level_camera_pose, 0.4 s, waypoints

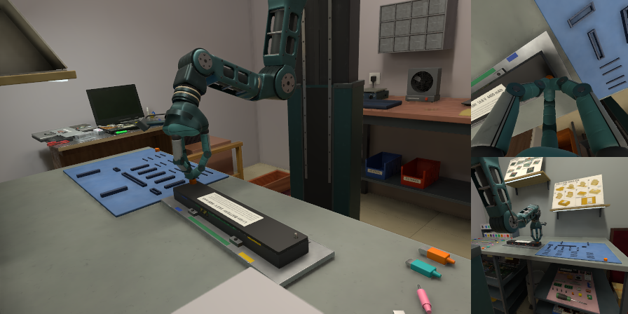R -121 245 715, 0 100 0, 42 0 91, 0, tips 0 -6 152, 5 3 151, -5 3 151. Base. Camera 1161, -2 29 96, 100 8 0
R470561429500600500542500591000t500500500i500500500m500500500 B500500500

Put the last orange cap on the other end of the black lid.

R470560429500600500542500591031t500523484i472483476m529483476
